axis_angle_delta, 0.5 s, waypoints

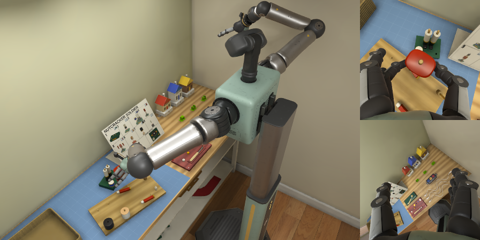R 402 -481 629, 63 -12 -77, -58 -73 -36, 126, tips 0 -75 145, 23 74 147, 0 74 147, -23 74 147. L 546 425 161, 59 22 -78, 35 -94 0, 49, tips 0 34 144, 23 -77 145, 0 -32 146, -23 -83 143. Base. Camera -372 1019 1366, 48 -60 -64, -80 -60 -4

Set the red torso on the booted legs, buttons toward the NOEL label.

right position: -0.1 0.0 0.0; rotation: 0.84 0.49 0.22 0.1
left position: 10.9 1.3 3.9; rotation: 0.00 0.03 1.00 18.5; gripper: 3.4; thumb: 0.0 -3.3 -1.2; index: 0.0 0.0 0.0; middle: 0.0 4.8 -2.3; ring: 0.0 0.1 0.1
base: 0.0 0.0 0.0
